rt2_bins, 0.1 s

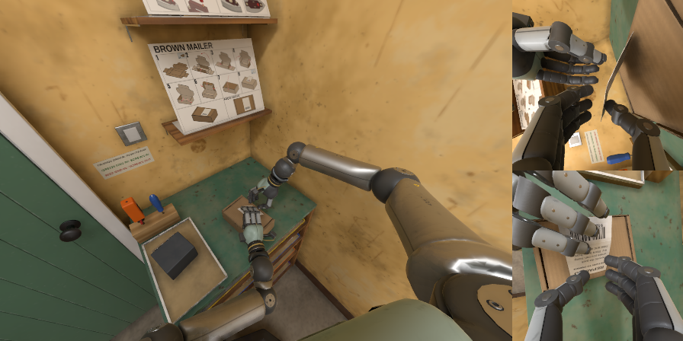R 607 -164 970, 13 43 -89, 86 40 32, 22, tips 0 -21 145, 23 19 146, 0 19 146, -23 19 146. L 563 -106 977, 100 -2 -2, -1 35 -94, 18, tips 0 20 145, 23 -15 146, 0 -16 146, -23 -16 147. Base. Head -16 41. Camera 137 -26 1592, 72 -21 -66, -28 -96 0

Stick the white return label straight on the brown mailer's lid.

0 131 130 123 128 128 128 208 128 128 128 128 128 128 128 128 128 128 128 128 127 130 124 134 131 128 220 128 128 128 128 128 128 128 128 128 128 128 128 128 128 128 128 128
